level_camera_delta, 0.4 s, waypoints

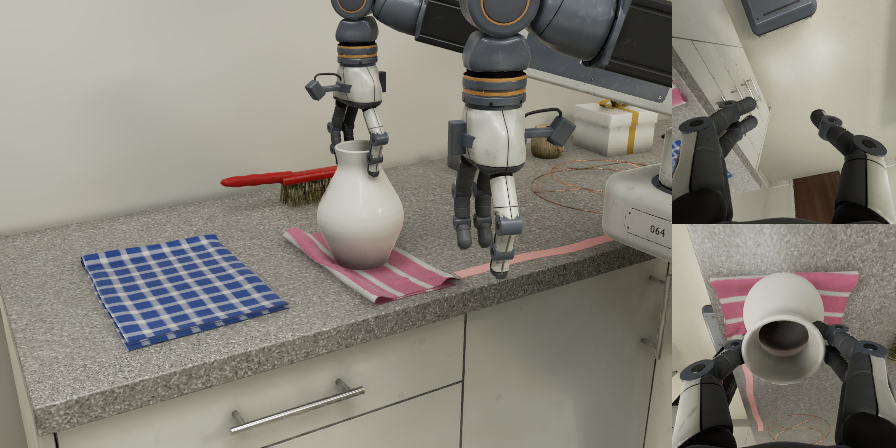R 28 311 1128, 0 100 0, -49 0 87, 60, tips 0 -40 145, 12 37 147, -12 37 147. L 146 292 714, 0 100 0, 13 0 -99, 60, tips 0 39 145, 12 -38 147, -12 -38 147. Camera 1390, -1 35 94, 100 3 0

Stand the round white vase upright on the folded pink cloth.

R501500500500500500508t500496500i500504500m500504500 L500500500500500500499t500499501i500500500m500500500
